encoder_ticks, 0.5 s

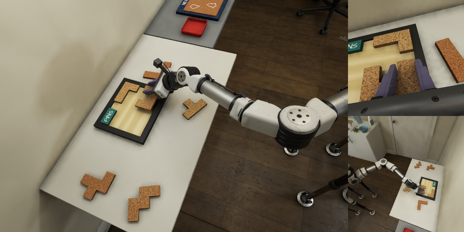R joints -33 93 100 82 -58 -36 132, 990 -133 857, 74 -29 -61, -36 -93 0, 34. Torso joints 560. Base. Camera 820 435 1589, 8 -50 -86, -100 0 -9
1667,3104,3190,2978,1392,1635,3553,34,560,0,0,2048

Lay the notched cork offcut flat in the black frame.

1667,3094,3195,2974,1397,1645,3558,29,560,0,0,2048
